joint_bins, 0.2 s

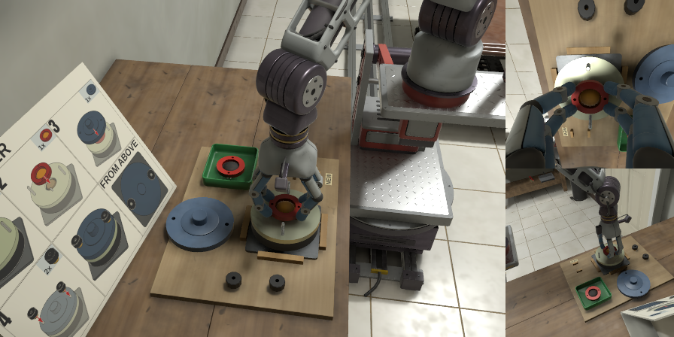R joints 34 35 97 0 48 57, 786 -319 79, 0 1 -100, 0 -100 -1, 40, tips 19 -28 146, 18 28 146, -18 29 146, -18 -29 146. Torso joints 351. Base. Camera 1399 -283 720, -73 -11 -67, -15 99 0

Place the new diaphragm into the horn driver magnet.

128 130 128 128 126 128 52 128 128 128 128 128 128 128 128 128 128 128 128 128 128 128 128
